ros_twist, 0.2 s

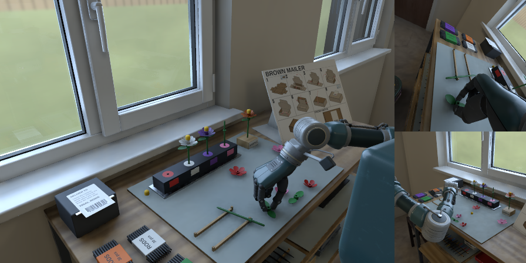R 415 -53 824, 0 -1 -100, 24 97 -1, 2, tips 15 34 124, 16 58 126, 6 44 70, -10 40 62, -22 39 56. Base. Camera -43 375 1329, 82 -40 -42, -45 -89 -3

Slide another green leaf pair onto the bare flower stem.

twist: {linear: {x: 0.006, y: -0.001, z: 0.018}, angular: {x: 0.01, y: -0.02, z: -0.02}}
gripper: {position: 0.000}
thumb: {thumb_x: 0.000, thumb_y: 0.000, thumb_z: 0.000}
index: {index_x: 0.000, index_y: 0.000, index_z: 0.000}
middle: {middle_x: 0.000, middle_y: 0.002, middle_z: -0.008}
ring: {ring_x: 0.000, ring_y: 0.005, ring_z: -0.003}
little: {little_x: 0.000, little_y: 0.005, little_z: -0.008}
cmd_vel: {linear: {x: 0.000, y: 0.000}, angular: {z: 0.00}}
